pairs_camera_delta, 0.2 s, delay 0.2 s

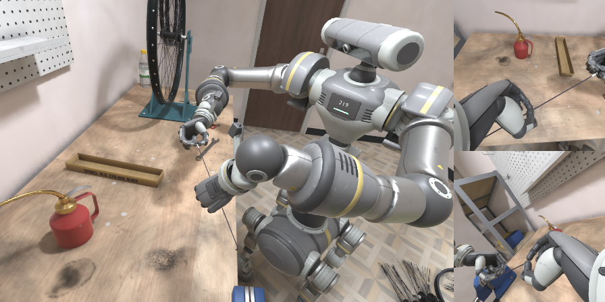R -76 -11 610, 34 73 -59, -91 10 -40, 0, tips 15 30 90, 16 45 91, 5 36 59, -8 34 52, -18 33 47. L -26 91 534, 10 29 95, 91 -41 3, 0, tips 14 -33 90, 16 -43 91, 6 -37 57, -8 -34 51, -18 -34 47. Camera 1413, 13 -83 -54

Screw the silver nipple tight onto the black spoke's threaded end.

R: position x=+0 y=+0 z=+0 rotation rx=+2.6 ry=+5.6 rz=-4.2 thumb thumb_x=+0 thumb_y=+2 thumb_z=+0 index index_x=+0 index_y=-2 index_z=-1 middle middle_x=+0 middle_y=+0 middle_z=+0 ring ring_x=+0 ring_y=+1 ring_z=-1 little little_x=+0 little_y=+0 little_z=-1 | L: position x=+0 y=+0 z=+0 thumb thumb_x=+0 thumb_y=-2 thumb_z=-1 index index_x=+0 index_y=+3 index_z=-2 ring ring_x=+0 ring_y=+0 ring_z=+0 little little_x=+0 little_y=+0 little_z=+0
